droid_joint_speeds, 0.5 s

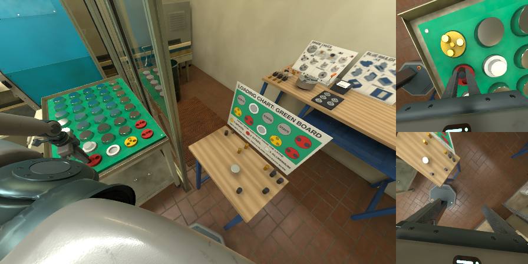R joints 130 75 -95 139 -57 104 -113, 333 -358 485, 0 0 -100, 0 -100 0, 128. L joints 43 103 -99 91 106 -35 122, 202 769 72, 0 0 -100, 60 80 0, 23. Torso joints 942. Base. Head 25 50. Camera 123 34 763, 58 27 -77, 42 -91 0

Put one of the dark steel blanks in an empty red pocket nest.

[0.00, 0.00, 0.00, 0.00, 0.00, 0.00, 0.00, 0.00, -0.02, -0.05, -0.04, -0.03, 0.01, 0.05, 0.00, 1.00, 0.000, 0.000, 0.000, 0.000, 0.00, 0.00]
